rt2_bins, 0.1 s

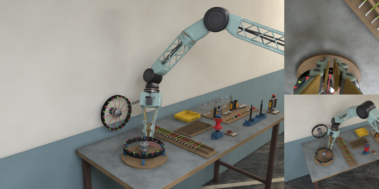R 952 -145 68, 3 41 -91, -100 8 1, 10. Base. Camera 802 1319 733, 12 -95 -28, -99 -12 0

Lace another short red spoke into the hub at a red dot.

0 128 128 128 128 128 128 241 128 128 128
